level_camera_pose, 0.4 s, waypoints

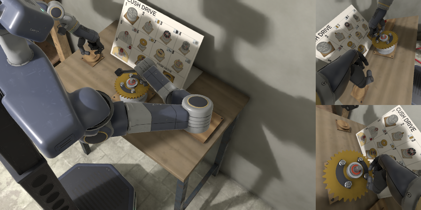R -70 1128 887, 1 100 0, -10 0 99, 7, tips 8 31 106, 18 63 108, 6 43 74, -10 40 66, -21 39 60. L -287 1074 985, 2 97 -26, -99 -1 -11, 7, tips 17 -32 106, 18 -63 107, 7 -43 74, -10 -40 66, -22 -39 59. Base. Camera 1226, 0 83 56, 100 0 0
R482782472501600500490500599007t500500500i500500500m500500500r500500500l500500500 L428769496502597474401499489007t500500500i500500500m500500500r500500500l500500500 B500500500

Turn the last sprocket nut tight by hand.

R480782468500600500490500599006t511501500l501500499 L427768496502597474401500489007m500500499r500500499 B499501501
